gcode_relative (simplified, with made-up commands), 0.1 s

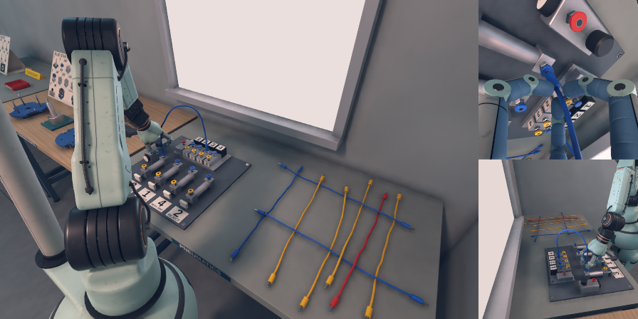R 418 405 95, 42 5 -90, 90 10 43, 13, tips 0 -15 134, 13 7 132, -12 7 132. Base. Camera -120 -369 693, 65 46 -60, 57 -82 -1

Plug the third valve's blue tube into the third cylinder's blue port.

G91 G1 X0.4 Y0.2 Z0.1 A-0.1 B0.7 C0.2 S6.7
M100 (thumb) 0.0 -3.1 -0.2
M100 (middle) 1.0 -0.5 0.0
